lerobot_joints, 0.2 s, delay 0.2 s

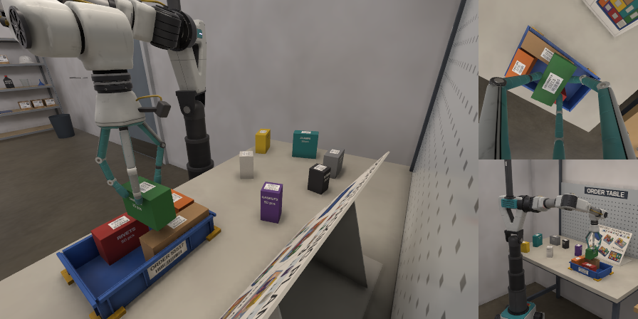R joints 67 125 -91 104 -83 68 -92, 159 -643 188, 0 -1 -100, -33 -94 2, 54, tips 0 -44 199, 22 17 202, -23 17 202. Torso joints 491. Base. Camera 470 -982 432, -23 88 -41, 97 24 -4
{"j1.pos": 67.5, "j2.pos": 124.6, "j3.pos": -91.2, "j4.pos": 103.9, "j5.pos": -83.1, "j6.pos": 67.6, "j7.pos": -92.5, "grip.pos": 31, "thumb_x.pos": 0.0, "thumb_y.pos": -43.7, "thumb_z.pos": 199.1, "index_x.pos": 22.2, "index_y.pos": 16.8, "index_z.pos": 201.9, "middle_x.pos": -23.4, "middle_y.pos": 16.8, "middle_z.pos": 201.8, "t1.pos": 491.3, "forward.pos": 0.0, "left.pos": 0.0, "turn_left.pos": 0.0}

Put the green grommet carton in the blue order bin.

{"j1.pos": 70.3, "j2.pos": 124.2, "j3.pos": -96.8, "j4.pos": 86.7, "j5.pos": -78.1, "j6.pos": 66.8, "j7.pos": -106.4, "grip.pos": 22, "thumb_x.pos": 0.0, "thumb_y.pos": -31.0, "thumb_z.pos": 197.6, "index_x.pos": 25.2, "index_y.pos": 9.6, "index_z.pos": 201.7, "middle_x.pos": -25.9, "middle_y.pos": 9.9, "middle_z.pos": 201.4, "t1.pos": 492.0, "forward.pos": 0.1, "left.pos": 0.0, "turn_left.pos": 0.0}
